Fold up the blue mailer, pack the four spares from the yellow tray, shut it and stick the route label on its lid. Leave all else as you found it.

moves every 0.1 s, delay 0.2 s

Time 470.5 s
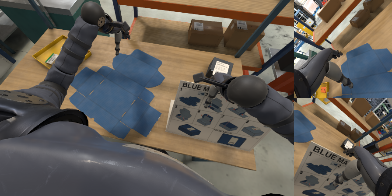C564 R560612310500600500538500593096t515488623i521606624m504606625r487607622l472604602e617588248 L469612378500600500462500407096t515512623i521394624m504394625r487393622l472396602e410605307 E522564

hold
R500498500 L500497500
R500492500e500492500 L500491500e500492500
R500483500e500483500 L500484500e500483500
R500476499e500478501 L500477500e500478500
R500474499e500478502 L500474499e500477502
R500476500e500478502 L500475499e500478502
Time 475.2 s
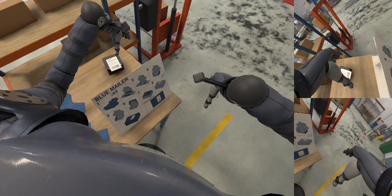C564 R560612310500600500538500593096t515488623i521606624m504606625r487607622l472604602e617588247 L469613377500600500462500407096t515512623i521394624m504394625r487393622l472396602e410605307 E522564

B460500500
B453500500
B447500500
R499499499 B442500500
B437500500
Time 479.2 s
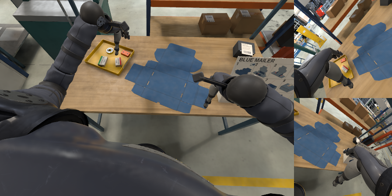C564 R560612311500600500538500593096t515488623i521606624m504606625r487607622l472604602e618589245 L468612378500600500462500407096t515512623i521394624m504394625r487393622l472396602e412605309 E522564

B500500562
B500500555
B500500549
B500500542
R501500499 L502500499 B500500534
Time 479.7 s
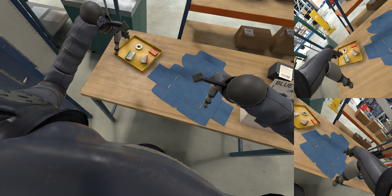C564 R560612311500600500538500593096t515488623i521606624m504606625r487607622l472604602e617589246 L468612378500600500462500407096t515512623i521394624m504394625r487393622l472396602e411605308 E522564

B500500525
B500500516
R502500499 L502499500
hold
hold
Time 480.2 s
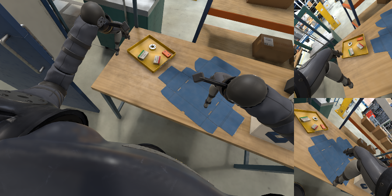C564 R560612311500600500538500593096t515488623i521606624m504606625r487607622l472604602e617588248 L469612378500600500462500407096t515512623i521394624m504394625r487393622l472396602e410605307 E522564

hold
hold
hold
R500501500 L500501500
R500504500e500504500 L500504500e500504500
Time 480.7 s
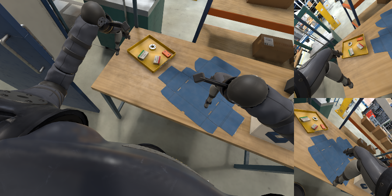C564 R560612310500600500538500593096t515488623i521606624m504606625r487607622l472604602e617588248 L469612378500600500462500407096t515512623i521394624m504394625r487393622l472396602e410605307 E522564

R500510500e500510500 L500510500e500510500
R500516500e500516500 L500516500e500516500
R500521500e500520499 L500521500e500520499
R500525500e500522498 L500525500e499522498
R500524500e500522498 L500525500e499522498
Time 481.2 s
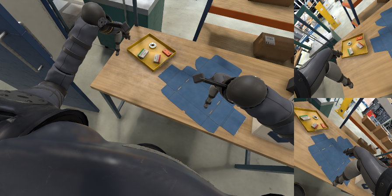C564 R560613310500600500538500593096t515488623i521606624m504606625r487607622l472604602e617588248 L469613378500600500462500407096t515512623i521394624m504394625r487393622l472396602e410604307 E522564

R500521500e500521499 L500522499e500521499
R500518500e500520501 L500518499e500520501
R500520500e500521500 L500520500e500521500
R500520500e500520500 L500520500e500520500
R500520500e500520500 L500520500e500520500
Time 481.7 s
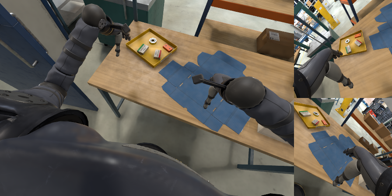C564 R560614311500600500538500593096t515488623i521606624m504606625r487607622l472604602e617588247 L469614378500600500462500407096t515512623i521394624m504394625r487393622l472396602e410604307 E522564

R500519499e500520500 L500518500e500520501
R500519499e500520500 L500519500e500520501
R500520500e500520500 L500520500e500520500
R500520500e500520500 L500520500e500520500
R500520500e500520500 L500520500e500520500
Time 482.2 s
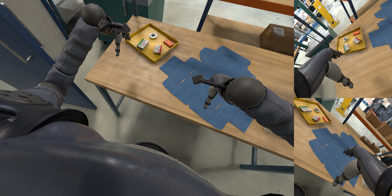C564 R560614310500600500538500593096t515488623i521606624m504606625r487607622l472604602e617588247 L469614378500600500462500407096t515512623i521394624m504394625r487393622l472396602e410604307 E522564

R500520500e500520500 L500520500e500520500
R500520500e500520500 L500520499e500520500
R500519500e500520500 L500519499e500520500
R500517500e500519501 L500517500e500519501
R500513500e501517503 L500513500e501518503
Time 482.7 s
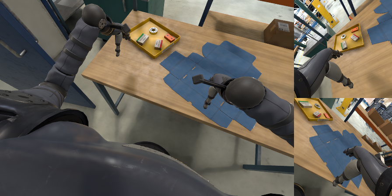C564 R560614310500600500538500593096t515488623i521606624m504606625r487607622l472604602e617588247 L469614378500600500462500407096t515512623i521394624m504394625r487393622l472396602e410604306 E522564

R500507500e501510503 L500508500e500511503
R500502500 L500502500e500504501
hold
hold
hold
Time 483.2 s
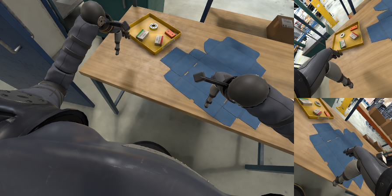C564 R560612310500600500538500593096t515488623i521606624m504606625r487607622l472604602e617588248 L469612378500600500462500407096t515512623i521394624m504394625r487393622l472396602e410605307 E522564

hold
E493498
E470492
E440485
L500500500 E415478
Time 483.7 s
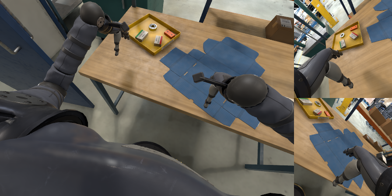C564 R559612311500600500536500593096t515488623i521606624m504606625r487607622l472604602e617588250 L467612377500600500464500407096t515512623i521394624m504394625r487393622l472396602e409605306 E521564

E408477
E424481
hold
hold
hold
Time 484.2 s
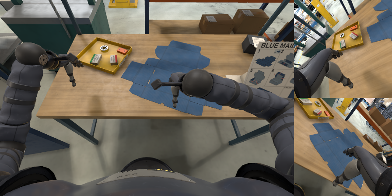C558 R523614328500600500497500600096t515488623i521606624m504606625r487607622l472604602e601590294 L413614352500600500504500400096t515512623i521394624m504394625r487393622l472396602e388607263 E498558

hold
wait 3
Lt502499500i500499499
Lt527482502i501494497m500494499r500498500
Lt554452492i503477488m500480496r499489496l498497498
Lt557424473i504470481m500466488r497476488l495493495
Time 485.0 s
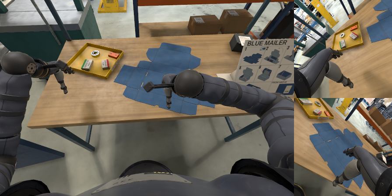C557 R519614329500600500492500600096t515488623i521606624m504606625r487607622l472604602e598590298 L408614348500600500508500400096t517511623i521394624m504394625r487393622l472396602e387607258 E495557

Lt526411455i504473480m500466484r496471483l491486489
Lt489427458m500478486r497480487l490484485
Lm500490491r498490492l493488488
Li501497496m501493493r499493493l497495494
Lt491495498i501497496m501495494r499494493l499497496
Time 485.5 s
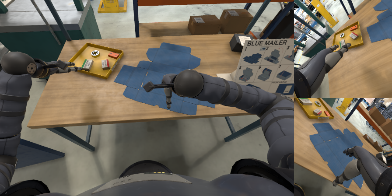C557 R519614329500600500492500600096t515488623i521606624m504606625r487607622l472604602e598590298 L407614348500600500508500400035t569406580i526360601m504353609r484362605l463382591e387607258 E495557

Rt502501500i500502499 Ll499496495
Rt527518502i501506497m500506499r500502499 Lm500499498
Rt554548492i503523487m500520496r499511496l498503498 Lr500499499
Rt557576473i505533478m500534488r497525488l495508495 Lt500499499
Rt526589455i505533474m500534484r496529483l491514489
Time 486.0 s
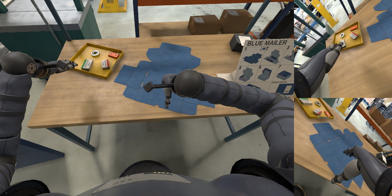C557 R519614329500600500492500600096t531497625i521607624m504610625r487608621l472604602e598590298 L407614348500600500508500400029t555397575i527357597m505347602r483356598l461379588e387607258 E495557

Rt489573458i503522480m501522486r497520487l490516486
Ri501509490m501510491r498510492l493510490
Ri501504495m500507493r499508492l497504495
Rt491505498i500502497m500505494r499506493l499502497 Lt501500500
R503502501500499501500i500501499l500499500 L505502500500503500500
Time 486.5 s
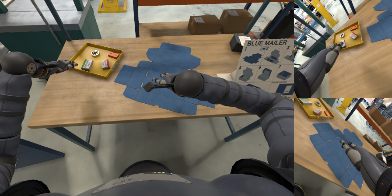C557 R519614329500600500492500600030t561601576i526642598m505649607r483639604l461620589e598590298 L407614348500600500508500400029t555396574i527357597m505347602r483355597l461379588e387607258 E495557

R510506503500495504500t498501500m500501498l499503495 L517507500501510499500t501501500
R517510505500492507500m500501499 L527512499502516498500t499500500
R520510505500492508500 L531513499503518497500
R520510505500492508500 L531513499502519497500
R518511506500491507500t501500499 L530513500502519497500
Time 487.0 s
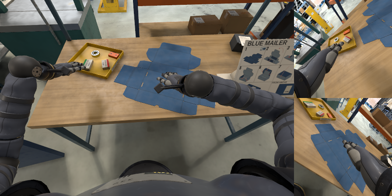C557 R524617330493600500484499599030t556604575i527643597m504653602r482645597l461620589e607589292 L416618348502600502491502400030t557397574i527357597m505347602r483355597l461379588e388608257 E495557

R518511507500491507500 L529514500502518497500t501500500
R518511506500492508500t499500500 L530514500502518497500t501500500
R519511506500492508500t499500500 L530513500503518497500t500500501
R520511506500491508500 L530513500503518498500t499500500
R520512507500491507500 L530514500502518498500
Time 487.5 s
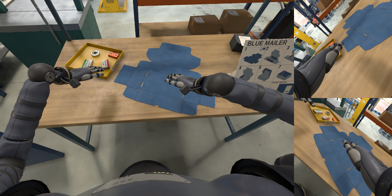C557 R533623333480598497469496595030t556604574i527643597m504653602r482645597l461620588e622580276 L433625347508600504457507410029t557396574i527357597m505347602r483355597l461379588e391611257 E495557

R521513507500491507500 L529514500502518497500l500501500
R523514508501492507500 L530513500502518497500
R525515509503493506500 L530513500502519497500
R526516508503493505500 L530513500503519497500l499496495
R527515509504493503500 L530513500503518497500
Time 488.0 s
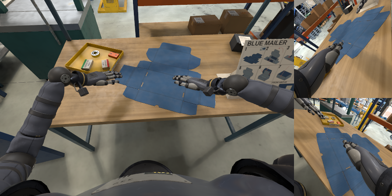C557 R545630337468595494454491588030t555604574i527643597m504653602r482645597l461621588e629571266 L449632347514599504430513430029t556396574i527357597m505347602r483355597l461381590e396613260 E495557

R526515509505494502500 L530514500502518497500l499496495
R526516508506496500500 L529514500502518498500
R526516508506498498500 L530513500502518498500
R526516508507499497500 L530513500502518497500
R525516507508499496500 L530513501502518497500
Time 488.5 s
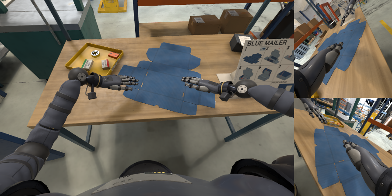C557 R559639342465594499446481582030t555604574i526643597m504653602r482645597l460621588e631568263 L466640347520598502411519459029t556396574i527357597m505347602r483355597l461380588e403615267 E495557

R525516507508500495500 L530513501502518497500
R525516508509501494500 L530513500502518498500
R525516507509501494500 L530513500503518498500
R525516506509501494500 L530513500503519497500
R524516507509502494500 L530514500502519497500
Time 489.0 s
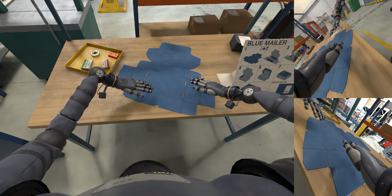C557 R573647346474596513444474579030t555604574i526643597m504653602r482645597l460621588e631571260 L483647347524597498403524493029t556396574i527357597m505347602r483355597l461380588e415614277 E495557

R520514506507502495500 L525511501502515498500
R511507503504501497500 L513505501501508499500
L503501500
R499499500 L499500499
hold
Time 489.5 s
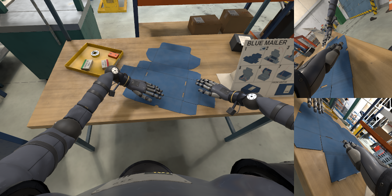C557 R583654350481595525444469577030t555604574i526643597m504653602r482645597l460621588e630576256 L494652347527596494406528518029t556396574i527357597m505347602r483355597l461380588e427611286 E495557

hold
R499510498 L499510499
R498519497 L498520498
R498521497e494516500 L498522497
R499518499l500499500 L499519498
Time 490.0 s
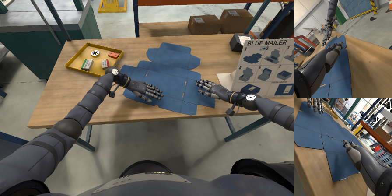C557 R583656349482595525444469577030t555604574i526643597m504653602r482645597l460621588e630577256 L494655347527596495406528518029t556396574i527357597m505347602r483355597l461379588e427612286 E495557

R499517499 L500517499
R500515499 L500514500
R500512498i500500499r500499501l499504495 L500510500
R500510499m500498503r500499502 Lm500501502
Ri501498502m500497504r500499502l500503496 Ll499498497
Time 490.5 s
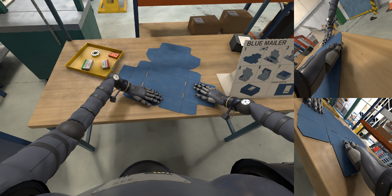C557 R583664350481594527444467576031t555604574i526645595m504656599r482646596l461620589e627586255 L494663347529596495406530518032t556396574i527355595m504344598r482354595l461379588e430613286 E495557

Ri501498502m500495505l500502497 Li500503503m500503504r500503503
R499506498m500496505l499502497 L500506498i500503504m500504505l499498496
R496506494496497499500i501498503m500495506r500496504l499502496 L497505487500498504500m500504505r500503504
R492506489496494499500i500496505l499502496 L494505475500495504500i500504504m500505506l500498496
R488506485497492498500i501496506m501493508l500501496 L492505467500494503500i501504504r501503504l500500499
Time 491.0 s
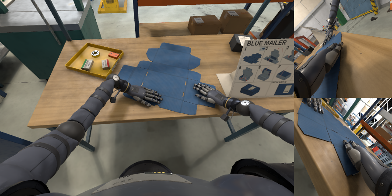C557 R582664349481594528445466576032t555604574i526645594m504656598r482647595l460622586e626588254 L494663346530595495406531517032t556396574i526355595m504344599r482354595l460379587e430613286 E495557

R487505484497492498500i501496505m502493508r502496505l500501496 L492505465500495503500i502504505m502506507
R487506485496492498500i502496505m503492509l500500498 L492505466499495503500i502504505m503506507r502503504l500501500
R487506485497492498500i502496505m504492509r503496505l500499502 L493506467499495503500m504506507r502503504l500498497
R487506485497491498500i502496505l500499502 L493506467500495504500i502504504m504507507r503503503
R487506484497491498500m505492509r503496505l501498503 L492506465499496504500m504507507r502502502l500497496
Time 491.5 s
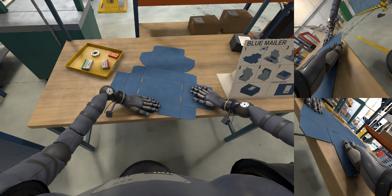C557 R577664344478594526437466570031t555604574i526645596m502655600r481646596l460623583e626587252 L490663331531595499405531505030t556396574i526356596m502345600r481354597l460380589e419622268 E495557

R487507484497491497500i502494506m505492509l500500501 L492506466499495504500m503507508l499497495
R488507485496492497500i501494506m505492508 L493506468499495504500m503507508r501503503l499497497
R488507485496492498500i502495505m505492508 L493506468499495504500
R488507484497492498500i502497502m505492508r502497503e502494506 L492506467499495504500i501504504l500498497e488500465
R488507484497491497500e502493507 L492506466499495504500l500498497
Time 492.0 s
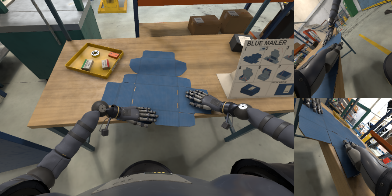C557 R571663338475594523429466562030t555604574i527643597m503654601r482645598l460623585e627587251 L487663314531595502405531494030t556396574i527357597m504346601r483355597l460378587e409625249 E495557

R489507485497491496500m505493508 L492505467499495504500i500503504m503508508l500500499
R489507485497492497500i500496504 L492504468499495503500i499503503r500503504
R490506486497493497500i499496504 L493504470499495503500i499501502l500501501
R494506490497495497500m503493508r499497503 L495503480i499498498
Ri498496504m503493507 Li500497496r500503503
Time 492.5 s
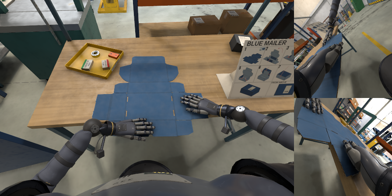C557 R564664331472594520422465552030t555604574i529643596m506654601r484645598l460623586e627587250 L483664297530595506406530484027t556396574i527360601m506348603r483355598l460377585e403623230 E495557

Ri498497504m503494506 Li500497496m501505506r500502502
Rm504493507r499498502
Rm504492508 L499503498m500504505
R501506494i498497504 L501503493
R501506493 L502503489
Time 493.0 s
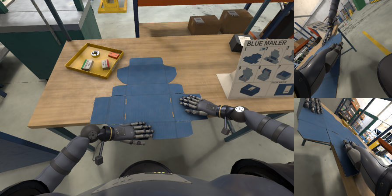C557 R563664330471594519421465551030t555604574i527643597m504654601r483645598l460623586e627587250 L482664294529596506406529482029t556396574i527357597m506348604r482355598l460377585e401622225 E495557

Ri499498503m504492508r500498503 L501503491
R501506494 Lr501502502
Rm504491509 Lm501502502
R501506496r501498503
Ri501496504 L500502498m502504503
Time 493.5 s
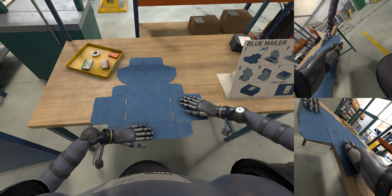C557 R563664329471594519421466551030t555604574i525644597m504654601r481645597l460623586e627586250 L483664291529596506406529482029t556396574i527357597m504348604r482356598l460377585e400621222 E495557

R501506495r502497503 L502502494m502504503
R502506494i501497503r502494506 L503502491
Ri502497503m504490509r502495505 L502502493m502504504r502502502
Rr501498501 Lm501503503
Ri501498502m503491509 Lm501502503
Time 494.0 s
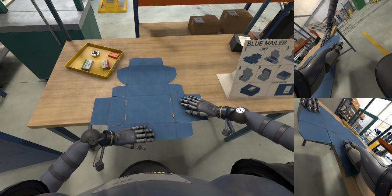C557 R563664328471594519421466551030t555604574i526643597m505654601r482644598l460623586e627586250 L483664289528596506406529482029t556396574i527357597m505348603r482356598l460377585e400621221 E495557

L500502499
R502504496r501497503
R502493498m503490511 Lm501502502
R503480502498501497500
R509474516499508499500i500501500m502493507r500501500 L500503499r500502502
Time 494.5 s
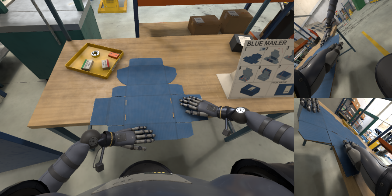C557 R563663328472594518421466551029t555604574i527643597m505653602r483644598l460623586e628586249 L483664288528596506406529482029t556396574i527357597m505348603r483356598l460377585e400621220 E495557

R514476530500515501500i500502498m499499501 L500503499499500501500
R514482539501517501500m497506495r499503498 Lm500501501r500502502
R510488544502516501500i500502497m497508492 L500502500
R505495548503513502500i500502497e493507524 Lm500500501
R500502548503510502500m499501499r500501498e488515528 Lm501500500
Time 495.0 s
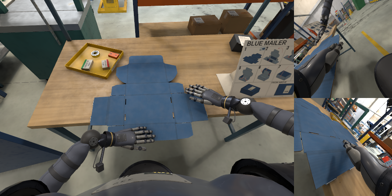C557 R569652342476594524433466566026t555604574i527641600m506649608r483645598l460623586e630577254 L483665288528596505406528482028t556396574i527357597m505349604r483356598l460377585e400621220 E495557

R499506549502509502500m499503495e484518530 L500501500m500499499
R498507547502509502500e482518529 L500502500
R497511542503508501500m500500499r500501498
R495518533502507500500m500499500 L500502500m499500499r500502503
R493524520501505500500m500503496 Lm499499499
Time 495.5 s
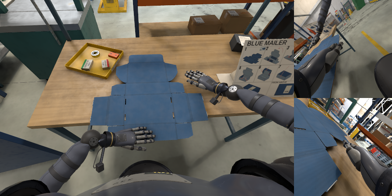C557 R569654368477592532448461576027t555604574i527641600m504651606r483644600l460623586e623584268 L483665288528596506406528482029t556396574i527357597m505347603r483356598l460377585e400621220 E495557

R493527508501503500500m500505494 L500502500r500501502
R496519501 Lr499501501
Lr499501501
Rm500503495r500503497 Lr499501501
Rm500503495
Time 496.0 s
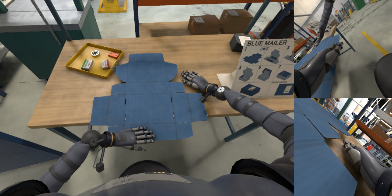C557 R567664376479591535454459579027t555604574i527641600m504650606r483642601l460623586e614596274 L483666288528596506406529482030t556396574i527357597m504346602r483355597l460377585e400621220 E495557

Rm500504495r500503496 Lr500502502
Rm500503494r499502497 L500504500
Rm500500499r500501499 L500506500r500502503
Rm500501499r500499500 L500505500
hold
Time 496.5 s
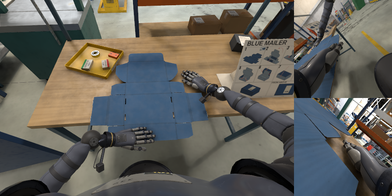C557 R567664376479591535453459579028t555604574i527641600m504653602r482646596l460623586e614596274 L483666288528596506406529482030t556396574i527357597m504346602r482355597l460377585e400621220 E495557

Rr500499501 Lr500504505
Rm500500499 Lr500505506
R498500501m500501498
R488500505500497500500 Lr500501500
R478500509500494500500m500501498 Lr500500499
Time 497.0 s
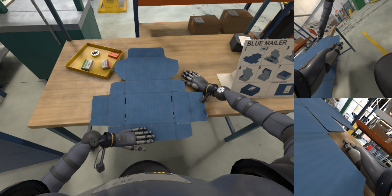C557 R567664376479591535453460579028t555604574i527641600m504653603r482645597l460623586e614596274 L483667288528596506406529482030t556396574i527357597m504346602r482356599l460377585e400621220 E495557

R473500511500492500500m500502497 Lr500499498
R473499512500492500500
R473499511500493500500m500503497e484505517 L500501500r500499497
R473499511500493500500e483504517 Lr500499497
R473500511500492500500m500503496e481505517 Lr501499497
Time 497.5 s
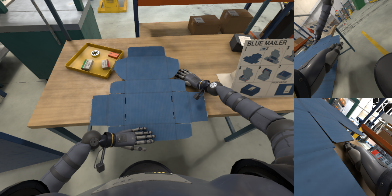C557 R554664381475591532444459573027t555604574i527641600m504651605r482645598l460623586e607600280 L483667288528596506406528482030t556396574i527357597m504346602r482357600l460377585e401621220 E495557

R473499511500492500500m500502497e479505517 Lr501499496
R474499511500492500500m500500499e478504516
R476499510500493500500m500499501e478503516 L500499500r500503500
R484500506500495500500m500499501e486502510 L500487500r499499497e501501500
Re495501503 L500475502500499501500r499496494
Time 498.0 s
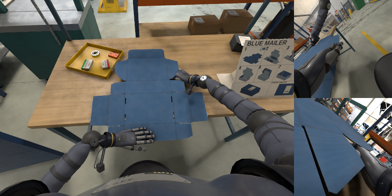C557 R540664387471591528434460564029t555604574i527641600m504654601r482645598l460623586e597602289 L483667288528596506406528482030t556396574i527357597m504346602r483355596l460377584e401621220 E495557

L502475512500493500500r500498499
L502482523500486499500r500498500
L503489528500483499500
L502492529501483499500r500502504
L502493529501483499500
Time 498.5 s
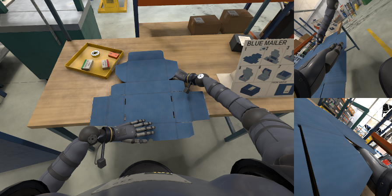C557 R537664388470591527432460562029t555604574i527641600m504653602r482645598l460623586e593603292 L484657295527596509409528469030t556396574i527357597m504346602r482353593l460377585e403622221 E495557

L502493528501482500500
L503493528501482500500e533512499
L503494528501483499500e535511500
L503502525501485499500
L502510521501487500500
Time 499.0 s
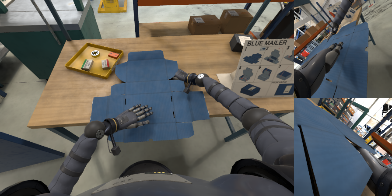C557 R537664388470591527432460562029t555604574i527641600m504653602r482645598l460623586e593603292 L485653311524595518425530441030t556396574i527357597m504346602r482355597l460377585e416628221 E495557

L501518512
L500523504500498500500
L499525500
L499524499
L500517498m500503503
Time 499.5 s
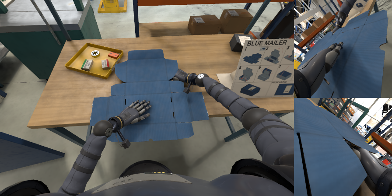C557 R537664388470591527432460562029t555604574i527641600m504653602r482645598l460623586e593603291 L486661319522595522435531431030t556396574i527357597m504345600r482354596l460377585e427630221 E495557

L500510498m500505505r500503504
L499507498498500502500m501505506r500504504
Lm501504505r500505505
Li500503504m501506508
Lm501506507l500500501
